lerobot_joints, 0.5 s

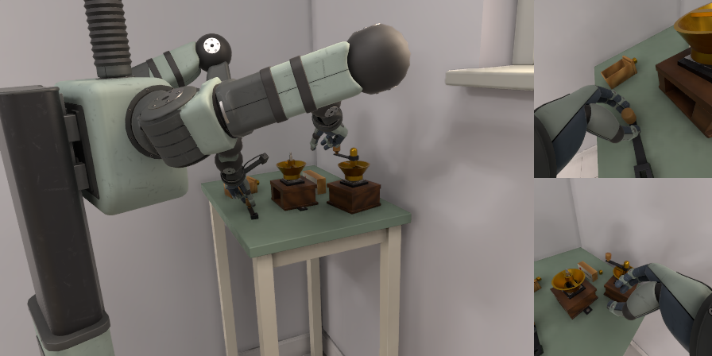R joints 115 50 69 122 36 15 -4, 504 -65 204, 2 65 -76, 100 -4 -1, 25, tips 13 21 104, 20 58 105, 5 58 105, -8 34 55. L joints 117 -16 35 122 68 8 124, 427 153 28, 41 -7 -91, -19 -98 -1, 33, tips 13 -16 104, 20 -63 105, 5 -62 105, -8 -34 55. Torso joints 759. Base. Camera -209 -808 429, 57 77 -28, 79 -61 -7
{"right_j1.pos": 115.5, "right_j2.pos": 49.8, "right_j3.pos": 69.1, "right_j4.pos": 122.2, "right_j5.pos": 36.4, "right_j6.pos": 15.5, "right_j7.pos": -4.4, "right_grip.pos": 31, "right_thumb_x.pos": 12.6, "right_thumb_y.pos": 20.7, "right_thumb_z.pos": 103.9, "right_index_x.pos": 20.4, "right_index_y.pos": 58.2, "right_index_z.pos": 105.3, "right_middle_x.pos": 5.3, "right_middle_y.pos": 57.9, "right_middle_z.pos": 105.3, "right_ring_x.pos": -8.2, "right_ring_y.pos": 33.9, "right_ring_z.pos": 55.3, "left_j1.pos": 117.4, "left_j2.pos": -15.5, "left_j3.pos": 35.2, "left_j4.pos": 122.4, "left_j5.pos": 68.2, "left_j6.pos": 8.2, "left_j7.pos": 123.5, "left_grip.pos": 41, "left_thumb_x.pos": 12.5, "left_thumb_y.pos": -16.5, "left_thumb_z.pos": 104.4, "left_index_x.pos": 19.8, "left_index_y.pos": -62.5, "left_index_z.pos": 105.3, "left_middle_x.pos": 4.9, "left_middle_y.pos": -62.2, "left_middle_z.pos": 105.3, "left_ring_x.pos": -8.4, "left_ring_y.pos": -33.7, "left_ring_z.pos": 55.1, "t1.pos": 758.6, "forward.pos": 0.0, "left.pos": 0.0, "turn_left.pos": 0.0}

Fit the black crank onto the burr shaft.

{"right_j1.pos": 115.5, "right_j2.pos": 49.8, "right_j3.pos": 69.1, "right_j4.pos": 122.2, "right_j5.pos": 36.4, "right_j6.pos": 15.5, "right_j7.pos": -4.4, "right_grip.pos": 31, "right_thumb_x.pos": 12.7, "right_thumb_y.pos": 20.6, "right_thumb_z.pos": 104.0, "right_index_x.pos": 20.3, "right_index_y.pos": 58.1, "right_index_z.pos": 105.3, "right_middle_x.pos": 5.2, "right_middle_y.pos": 57.5, "right_middle_z.pos": 105.4, "right_ring_x.pos": -8.2, "right_ring_y.pos": 33.4, "right_ring_z.pos": 55.1, "left_j1.pos": 117.3, "left_j2.pos": -15.5, "left_j3.pos": 35.1, "left_j4.pos": 122.4, "left_j5.pos": 68.2, "left_j6.pos": 8.2, "left_j7.pos": 123.5, "left_grip.pos": 29, "left_thumb_x.pos": 12.5, "left_thumb_y.pos": -21.3, "left_thumb_z.pos": 104.4, "left_index_x.pos": 19.9, "left_index_y.pos": -57.5, "left_index_z.pos": 105.3, "left_middle_x.pos": 4.9, "left_middle_y.pos": -57.1, "left_middle_z.pos": 105.3, "left_ring_x.pos": -8.4, "left_ring_y.pos": -33.7, "left_ring_z.pos": 55.2, "t1.pos": 758.6, "forward.pos": 0.0, "left.pos": 0.1, "turn_left.pos": 0.0}
